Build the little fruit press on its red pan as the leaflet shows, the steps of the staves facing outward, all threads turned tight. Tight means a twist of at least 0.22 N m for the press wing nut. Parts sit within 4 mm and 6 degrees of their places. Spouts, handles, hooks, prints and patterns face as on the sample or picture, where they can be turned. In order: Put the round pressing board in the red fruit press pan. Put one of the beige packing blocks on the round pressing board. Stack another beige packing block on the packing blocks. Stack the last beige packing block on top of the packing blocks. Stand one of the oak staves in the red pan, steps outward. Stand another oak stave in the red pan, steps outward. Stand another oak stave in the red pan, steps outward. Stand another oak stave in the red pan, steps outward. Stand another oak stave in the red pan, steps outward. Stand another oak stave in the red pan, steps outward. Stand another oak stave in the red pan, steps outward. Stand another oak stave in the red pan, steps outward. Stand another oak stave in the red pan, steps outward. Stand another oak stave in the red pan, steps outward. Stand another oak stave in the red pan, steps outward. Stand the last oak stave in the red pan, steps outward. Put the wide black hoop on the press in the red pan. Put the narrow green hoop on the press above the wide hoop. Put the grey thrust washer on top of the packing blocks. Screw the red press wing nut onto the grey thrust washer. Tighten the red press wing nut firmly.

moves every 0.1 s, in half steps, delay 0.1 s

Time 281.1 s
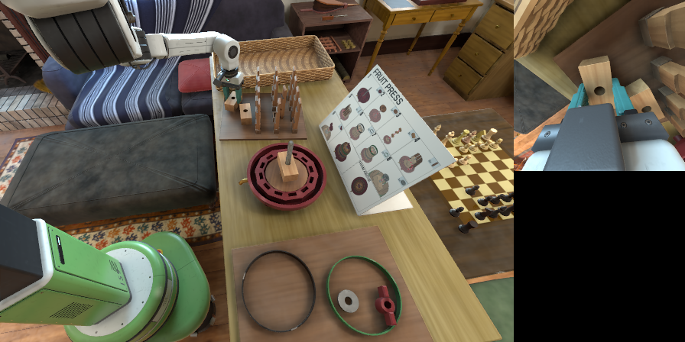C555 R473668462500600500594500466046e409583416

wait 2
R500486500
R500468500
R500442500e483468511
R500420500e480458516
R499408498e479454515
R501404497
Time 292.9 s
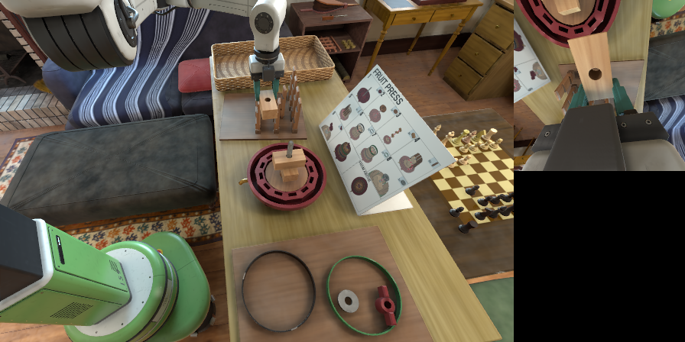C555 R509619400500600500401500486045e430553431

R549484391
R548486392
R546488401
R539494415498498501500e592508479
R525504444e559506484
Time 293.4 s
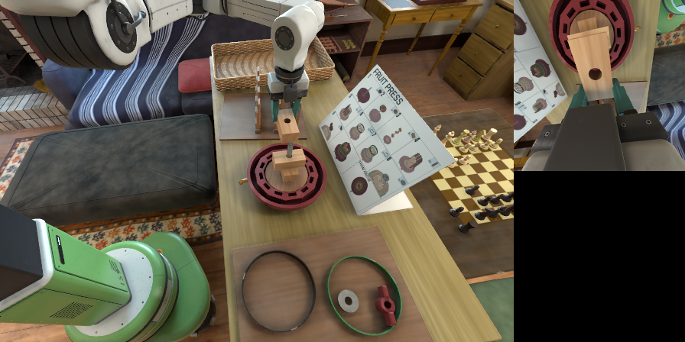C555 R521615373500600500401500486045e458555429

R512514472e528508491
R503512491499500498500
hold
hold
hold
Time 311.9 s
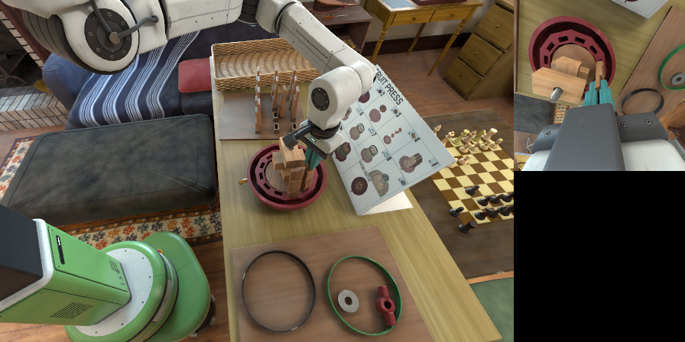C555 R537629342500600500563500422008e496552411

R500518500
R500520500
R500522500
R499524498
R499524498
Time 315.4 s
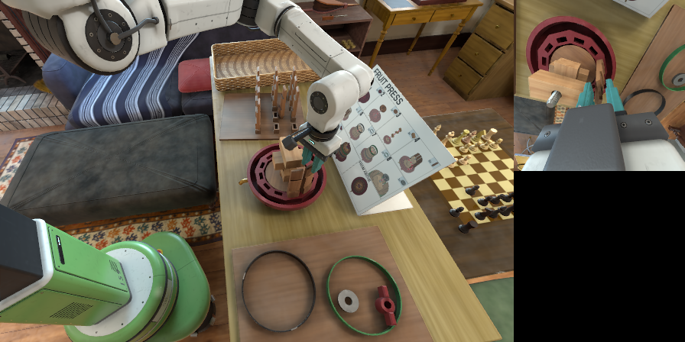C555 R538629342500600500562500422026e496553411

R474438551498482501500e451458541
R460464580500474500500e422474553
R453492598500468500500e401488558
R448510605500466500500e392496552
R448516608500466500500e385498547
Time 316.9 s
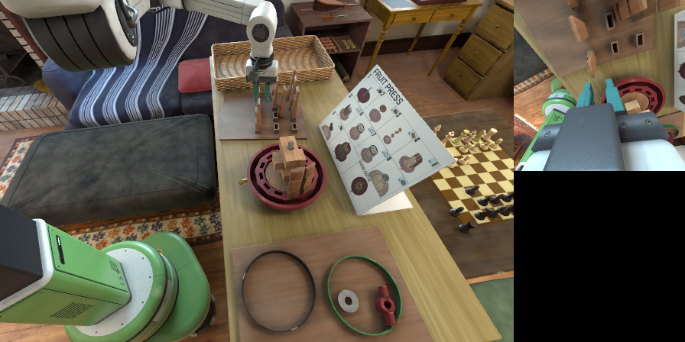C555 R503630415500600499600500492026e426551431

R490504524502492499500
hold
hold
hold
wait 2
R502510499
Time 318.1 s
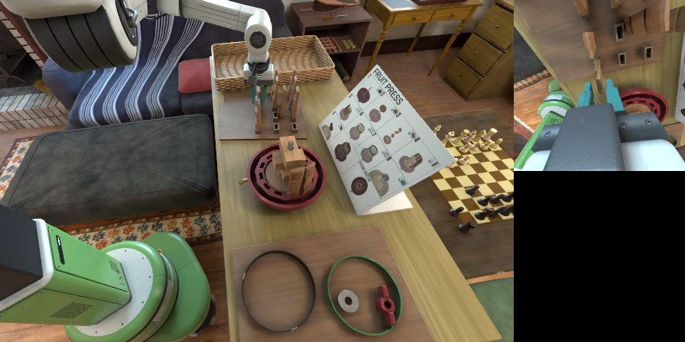C555 R502638419500600500600500496026e423556430

R500512500
hold
hold
hold
hold
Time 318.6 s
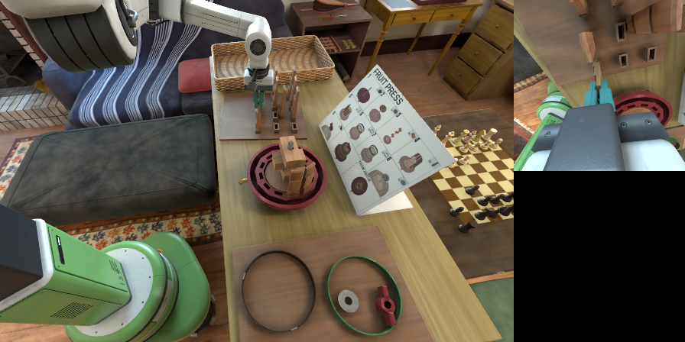C555 R502641419500600500600500495008e423558429

R500488500e502486503
R500472500
R500448500
R502432496500506500500e491482501
R511430480500528500500e506490501
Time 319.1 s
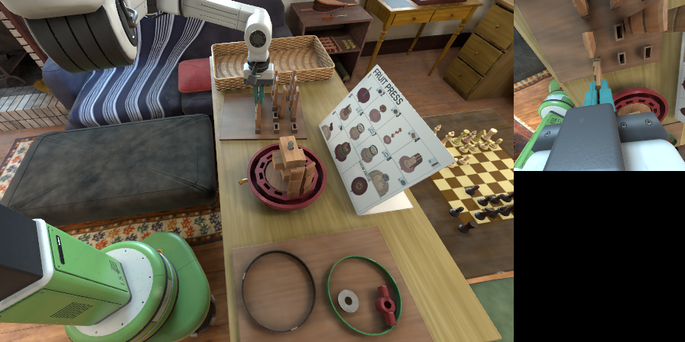C555 R502634419500600500600500495008e423554430

R524440464500552500500e522492504
R531450453500568500500e537502504
R533456449498576501500e541496506
R533460446500578500500
R534460447500578500500e549492505
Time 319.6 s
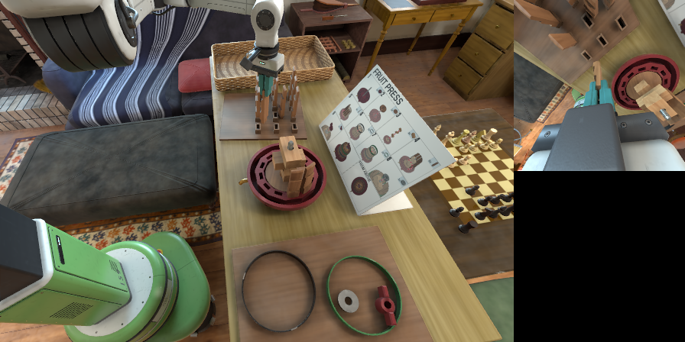C555 R508619409500600500583500444008e428553431

R533460446500578500500e552506501
R533460446500578500500
R533460446500578500500
R533460446500578500500e558488499
R534460447500578500500e558490497
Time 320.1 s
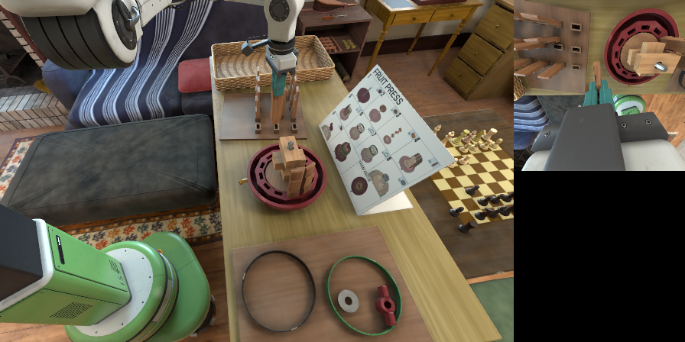C555 R517609394500600500526500403008e442550432

R534462447500578500500e563494493
R533466446500578500500e566486491
R533468446500578500500e562472492
R533470446500578500500e564462488
R533474446500578500500
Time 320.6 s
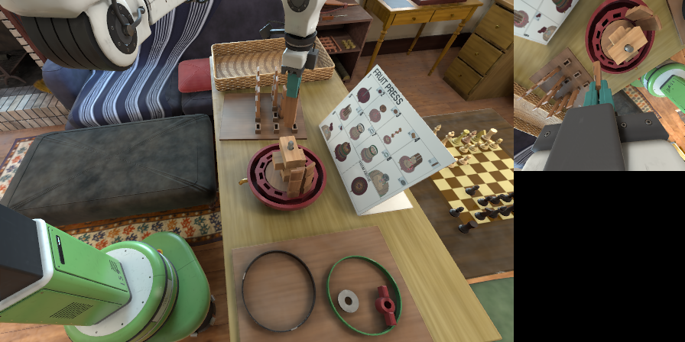C555 R526599380500600500455500411008e458546430

R534480447500578500500
R534480447500576500500
R533484446500578500500e559486479
R533488446500578500500e558488475
R533490446498578501500e559496472
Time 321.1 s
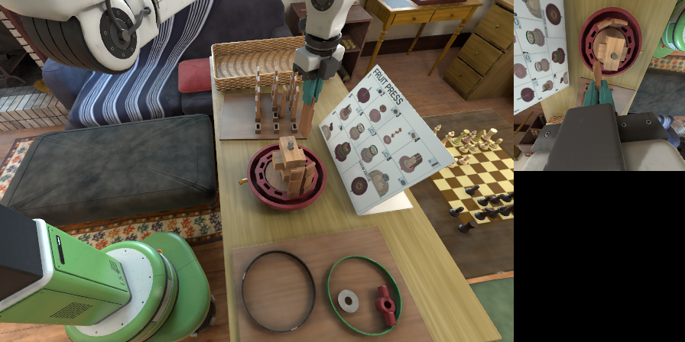C555 R535595366500600500407500462008e475541425

R533494446500578500500e556492472
R532510447500576500500
R529522451500572500500
R522552465500552500500
R512578482499530498500
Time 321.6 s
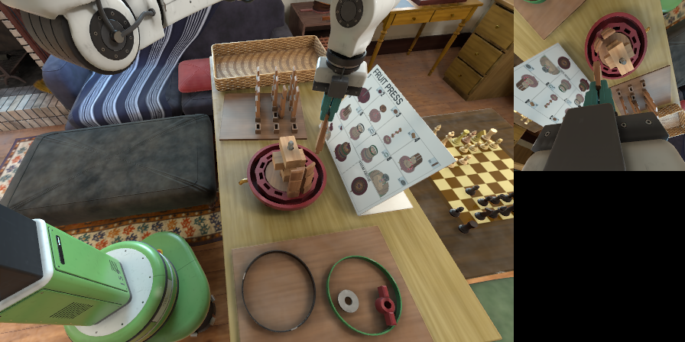C555 R543597352500600500404500528008e490541417

R504588492499512498500
R501588497
R499586498
R498580501
R500560500
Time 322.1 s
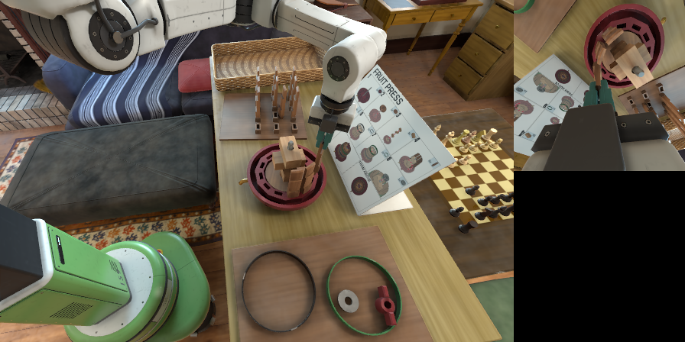C555 R544621351500600500407500536008e491555414

R500538500
R500518500
hold
hold
hold
R500506500501500502500
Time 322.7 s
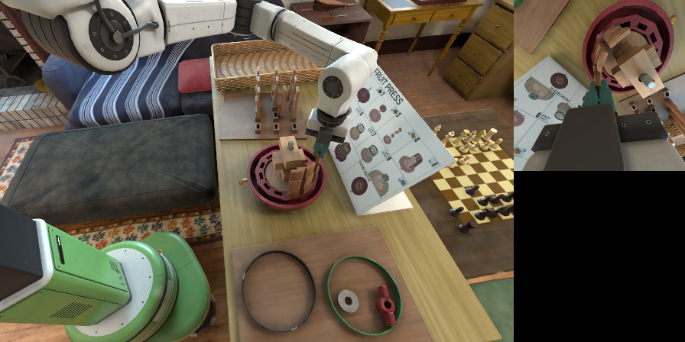C555 R544628351500600500407500536008e490561413

R499514498
R499520498
R498522501
R500524500
R500526500
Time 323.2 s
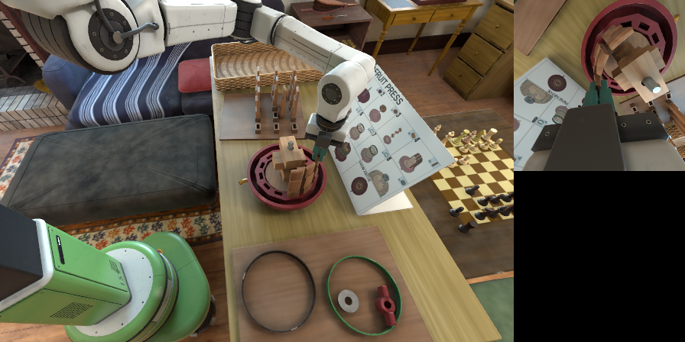C555 R544632351500600500407500536008e490563413

R500528500
R498526501
R497518499
hold
R500504500
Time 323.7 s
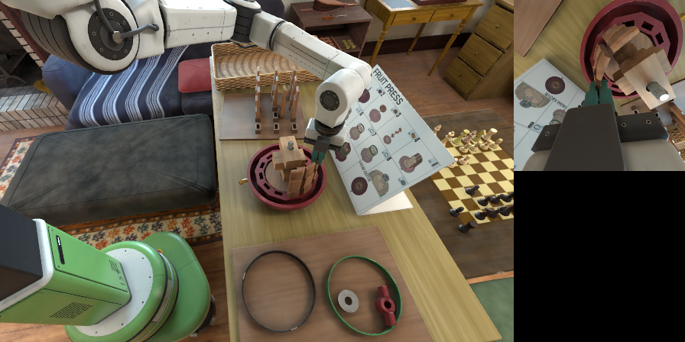C555 R544636351500600500407500536008e490565412

R500498500
hold
hold
R499498498500500500518
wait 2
R500498500
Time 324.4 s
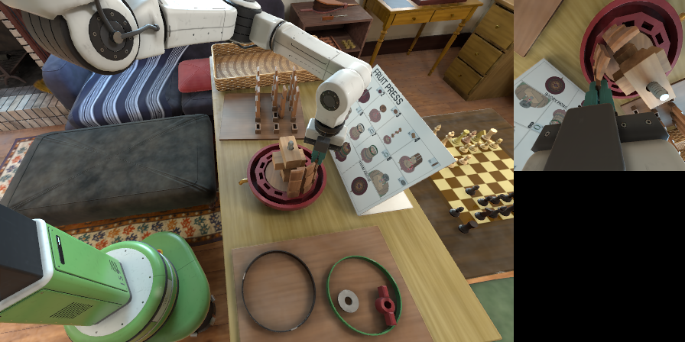C555 R544636351500600500407500536010e490565412

hold
hold
R500492500
R500480500
R500458500
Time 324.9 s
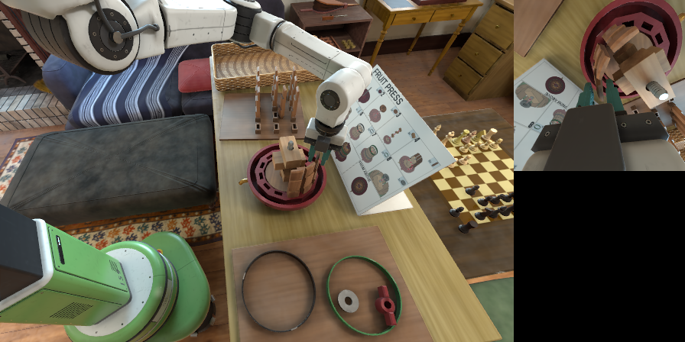C555 R544635351500600500407500536026e490565412

R500434500e506460508
R498436526500498500500
R494462569500492500500
R492490602500488500500
R491502615500486500500
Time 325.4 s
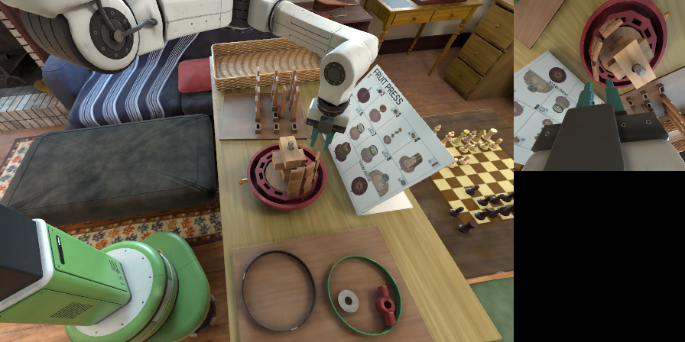C555 R544623357500600500406500534026e486557417

R491508618500486500500e432492535
R490508620500484500500
R492508619500486500500
R491508618500486500500
R491508618500486500500
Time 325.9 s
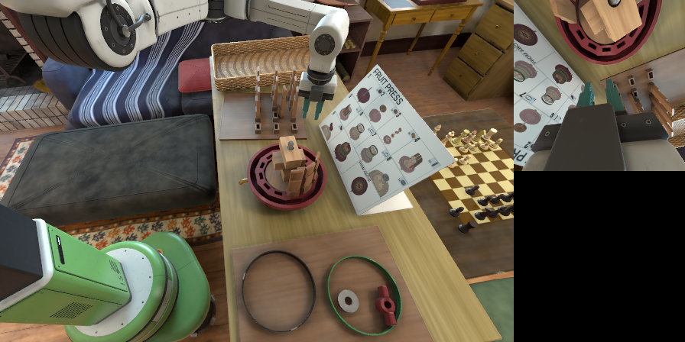C555 R542624388500600499402500521026e468556426

R491508618502484499500e460494513
R492508619503484501500e468492510
R492508619501486502500e477496506
R493508611500488500500e485502503
R493508599502488499500e489500502
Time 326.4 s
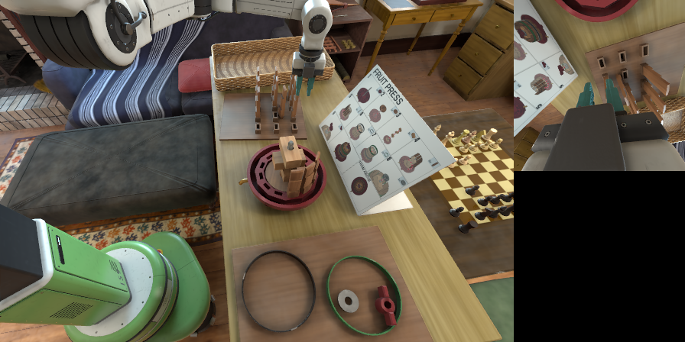C555 R540626420499600500400499508026e459556428

R494510577502490499500e496502501
R496518544
R499518516
R499510503
hold
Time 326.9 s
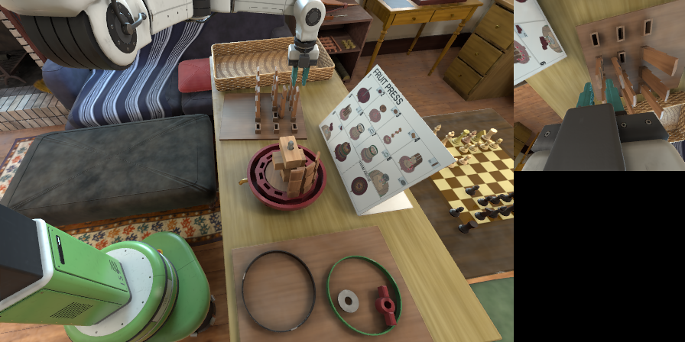C555 R539630437500600500400500501026e458558428

hold
R500498500500498500500
hold
hold
hold
R500510500
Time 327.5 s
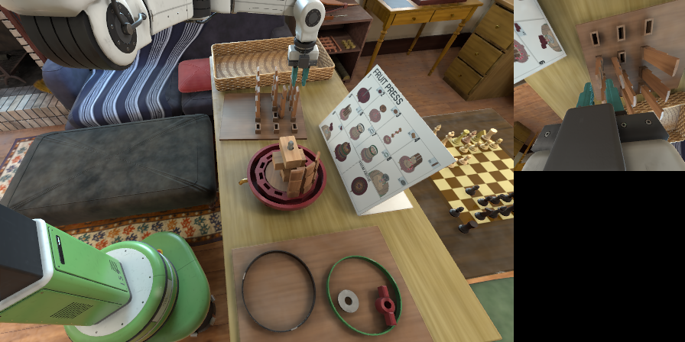C555 R539630437500600500400500501026e458558428

R502522499
R502538499500498500500
R502544499500498500474
R500540500500498500500
R500526500
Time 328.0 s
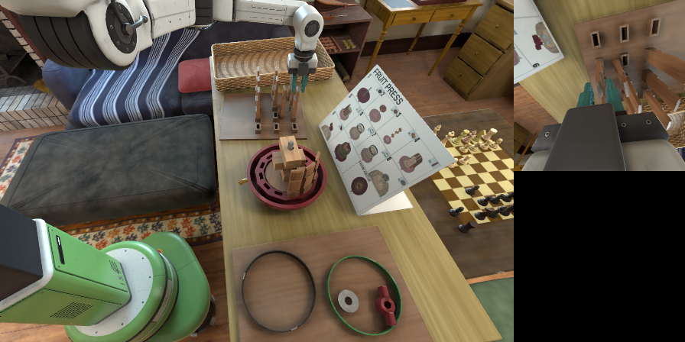C555 R539639437500600500400500499026e459562427

R500514500
hold
hold
hold
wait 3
R500486500
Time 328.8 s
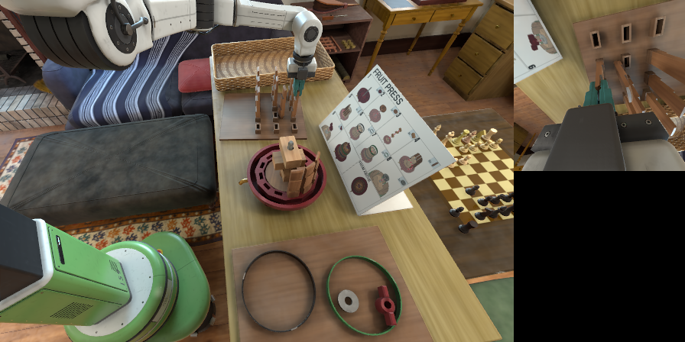C555 R539641437500600500400500499008e459564426

R500470500e497478507
R499446498
R500430493500494500500
R503434476500470500500
R504448456500444500500
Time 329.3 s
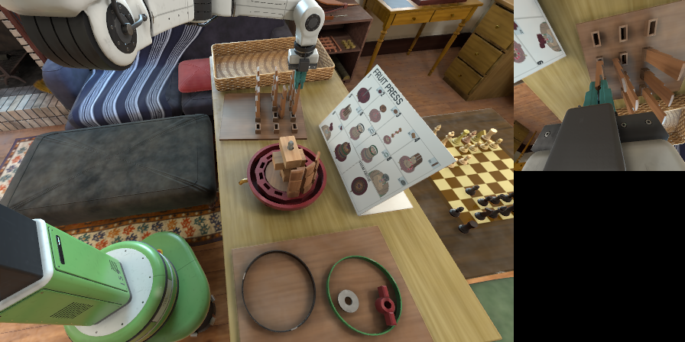C555 R539631437500600500400500498008e458558428

R504462442500428500500e499484503
R505468436500422500500e506488501
R507470435500420500500e507492500
R507470435500420500500e509496499
R505470436500420500500e509494499
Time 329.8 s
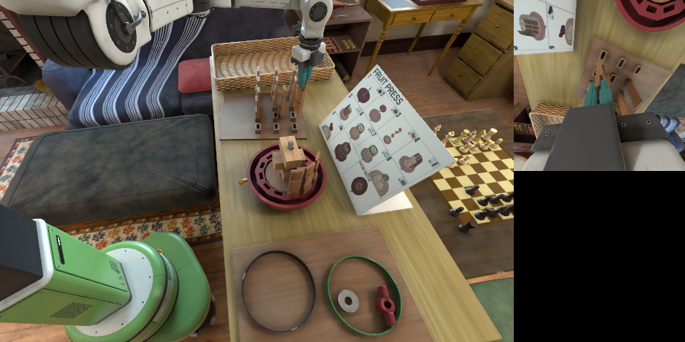C555 R540621422500600501420501440008e458555429

R505472436499420498500e515498497
R506472438497420499500e517500496
R507470435498420501500e523500494
R507470435500418500500e524502493
R505472436500418500500e524500493
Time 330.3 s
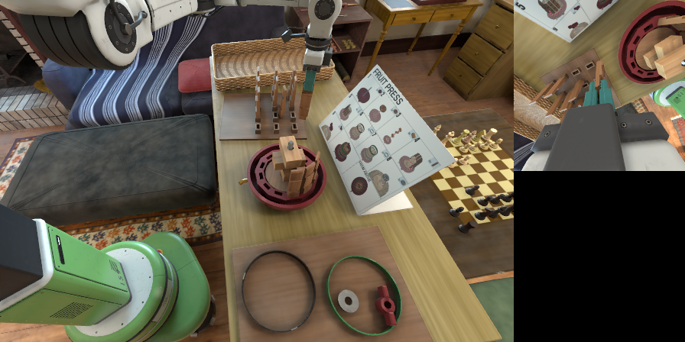C555 R541613405500600500480500402008e462554428

R506472438500420500500e524500493
R506470438500420500500e530496491
R507470435500420500500
R505470436500420500500
R507472435499420498500
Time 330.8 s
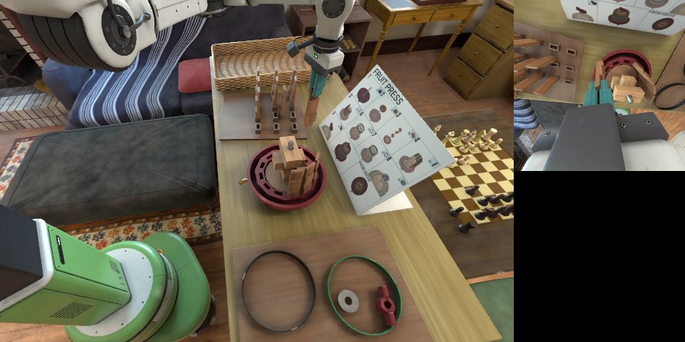C555 R543606389500600501551501414008e470553426

R507472435499420498500e536498485
R505470436500418500500e538470489
R505472436500418500500e541462486
R505478436500420500500e541480482
R505490441499424498500e539500479
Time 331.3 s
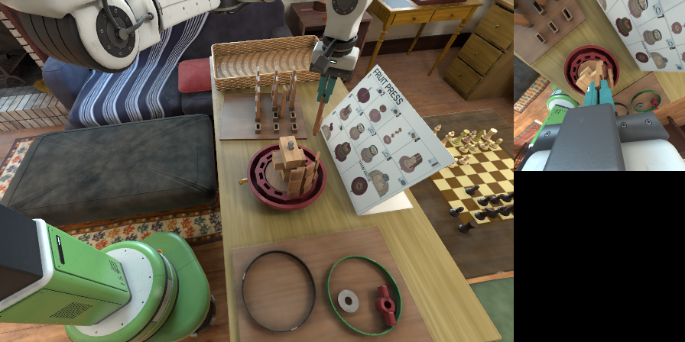C555 R544598372500600501596500471008e480549422

R503530454499442498500e525520483
R502568472500464500500
R501588487500484500500
R501590497
R498588501e488548493
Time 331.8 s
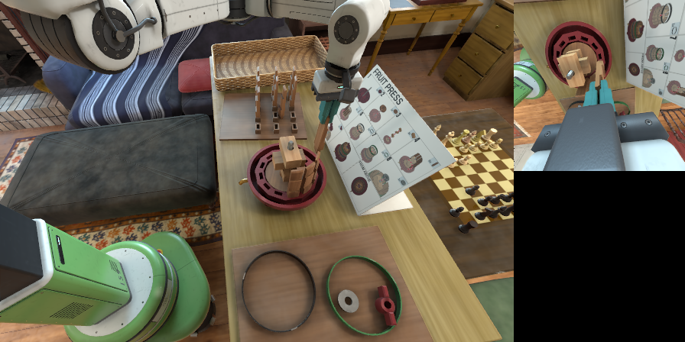C555 R545609361500600501599500514008e485556417

R500582500e491538494
R500562500
R500538500
R500518500
hold
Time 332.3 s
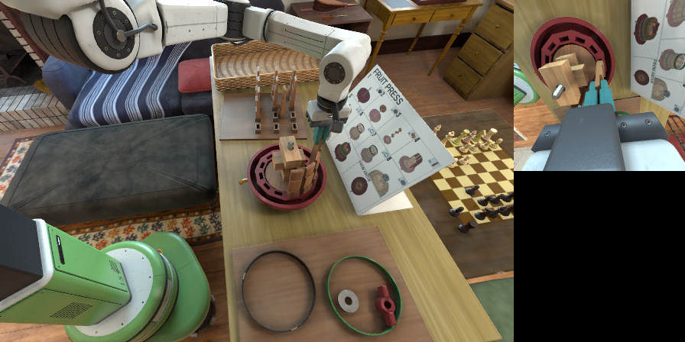C555 R545627361500600500599500514008e483566416

hold
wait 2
R498506501498498501500
R498514501
R498520501
R499524498
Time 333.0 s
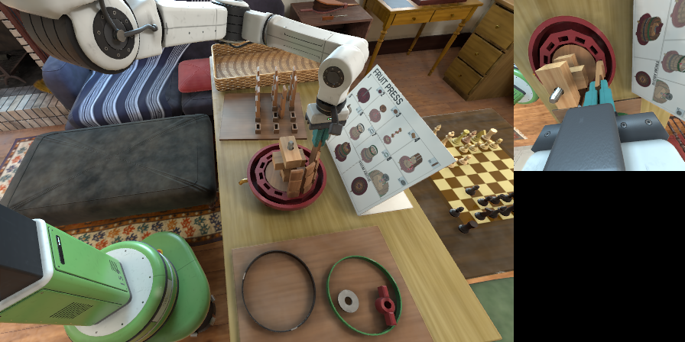C555 R545629362499600500599501515008e483567416

R499524498
R499526498500500500500
R500528500
R500526500
R499518498e500500500
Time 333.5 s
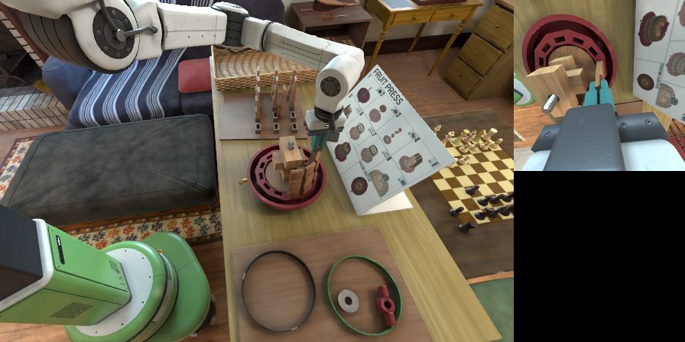C555 R545635361500600500599500515008e482571415

R499510498e500498500
R499504498
R500498500
hold
R499496498
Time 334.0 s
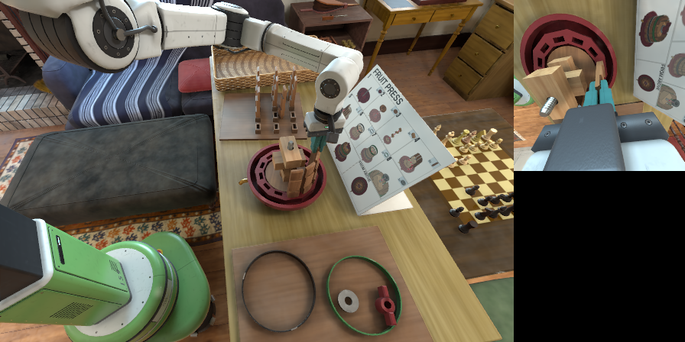C555 R545636362500600500599500516008e482570415

hold
hold
R500496500500500500518
hold
hold
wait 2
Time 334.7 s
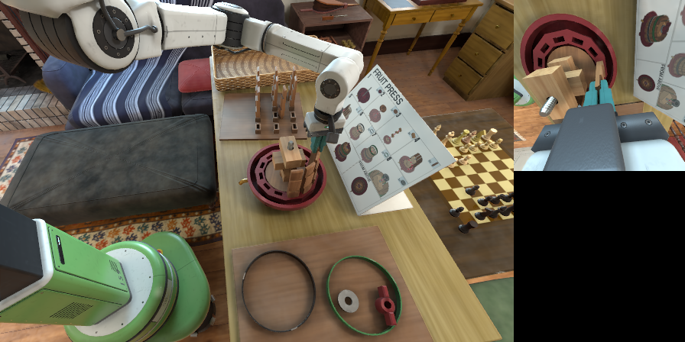C555 R545636362500600500599500516010e482570415

hold
hold
hold
R499494498
R499484498
R500462500
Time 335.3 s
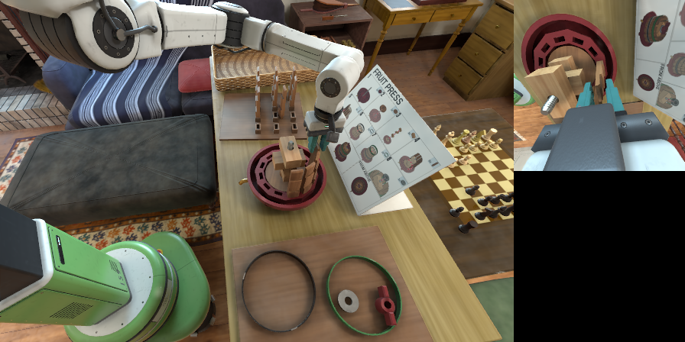C555 R545635361500600500599500515026e482570415

R501438502
R496438522e494460519
R485458556
R476482589
R473498606
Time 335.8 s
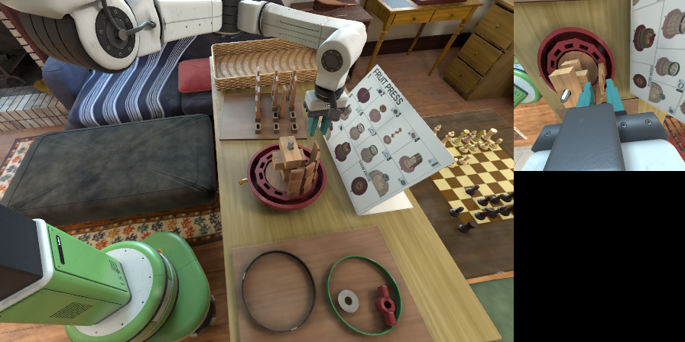C555 R543623369500600500599500516026e480563419

R473506610e427492531
R472508611e429488527
R471506610e433490522
R471506610e441494516
R473508610e446494513
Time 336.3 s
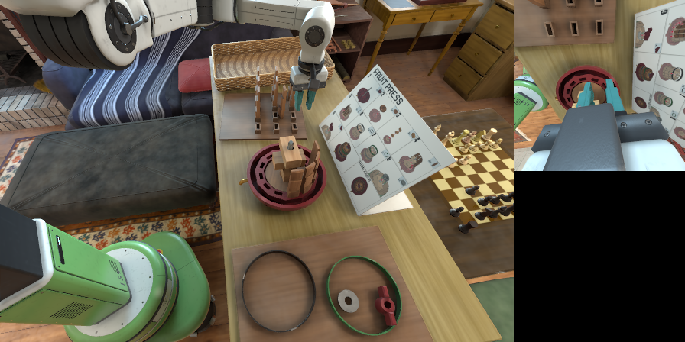C555 R536624398500600500599500515026e460561427

R473508610e449492511
R472506611e457494508
R471506610e463494506
R475508602e473498504
R479512590e482498502
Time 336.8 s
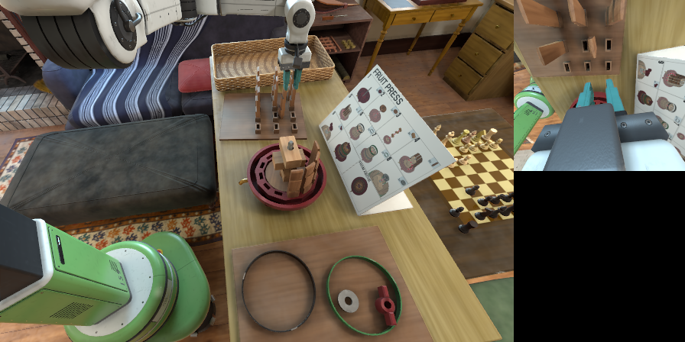C555 R529626428500600500599500515026e448560430

R483518565
R489522534
R498520511
R499510503
hold
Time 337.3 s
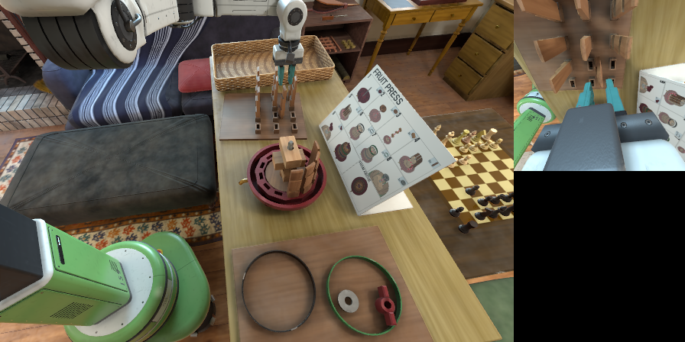C555 R526631440500600500599500515026e445561430

hold
hold
R502510499
R502522499
R502538499
R502544499501500502474
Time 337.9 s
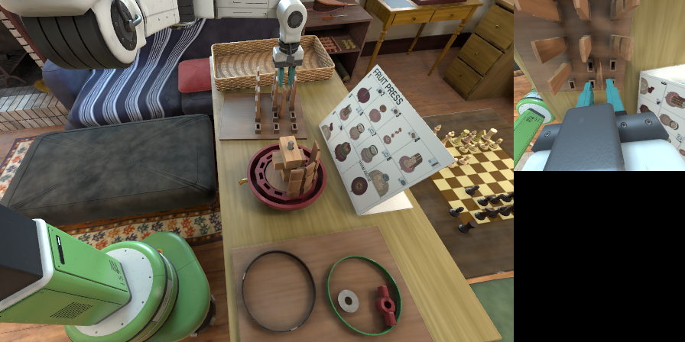C555 R527633440500600500599500516026e445563429

R500540500
R500528500500500500500
hold
R500504500
R500500500
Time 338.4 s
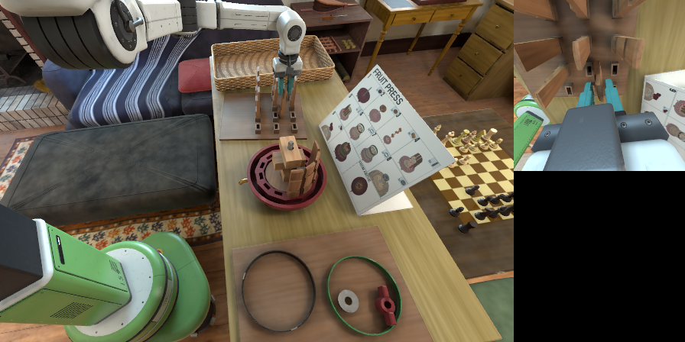C555 R527642440500600500599500516020e447567428

hold
hold
hold
hold
R500486500e498486504
R500470500
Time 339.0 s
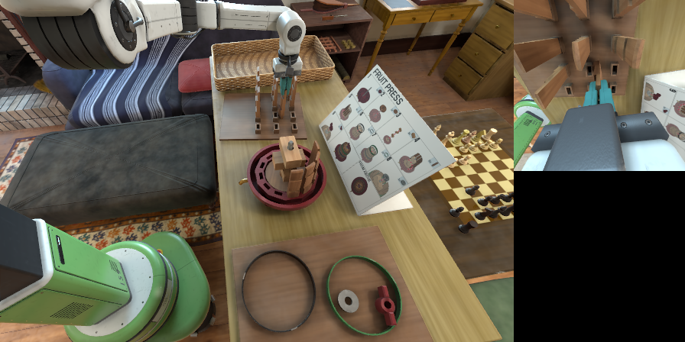C555 R527642440500600500599500516008e447567428

R500448500
R501432494500506500500
R505430475500528500500
R509440453500550500500e504460509
R513454438500566500500
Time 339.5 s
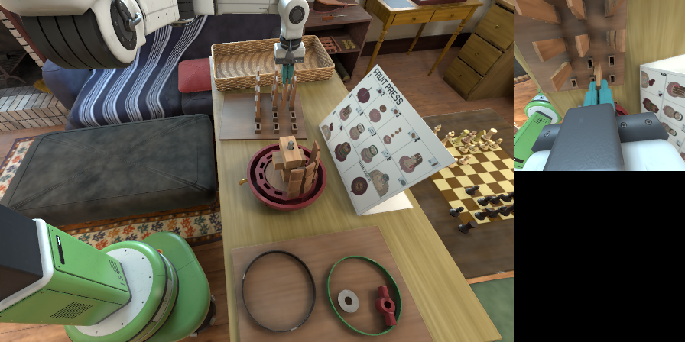C555 R527627436500600500600500502008e445560430

R516460431498576501500
R516464428498578501500
R515464429500578500500e521472503
R515464429500578500500
R514464428498578501500
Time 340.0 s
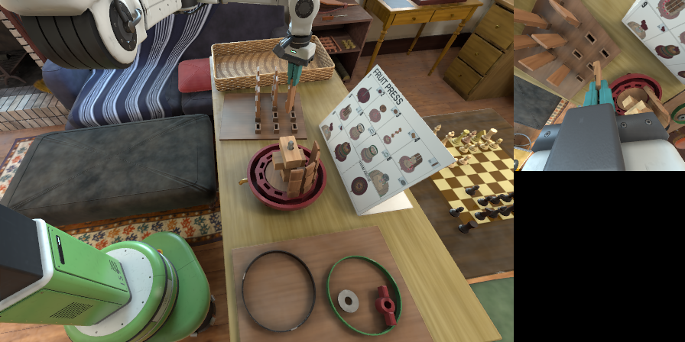C555 R531617418500600501578500438008e449553431

R515464429498578501500
R515464429500578500500e532476497
R515464429500578500500e540474495
R516464428500578500500e542474493
R516464428500578500500e545476491
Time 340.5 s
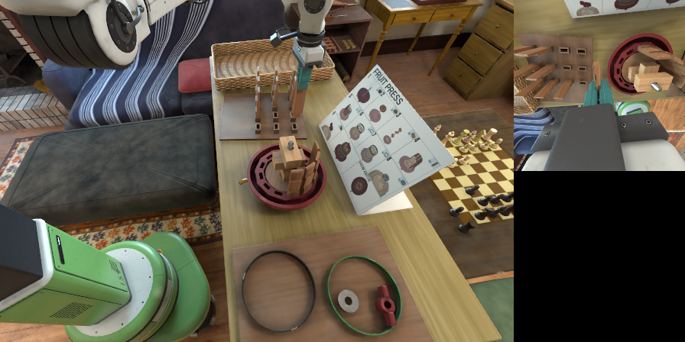C555 R535607399500600500518500402008e457547430

R515464429500578500500e542476491
R515464429498578501500
R515464429498578501500
R515474429500578500500
R514486432500574500500e550492481
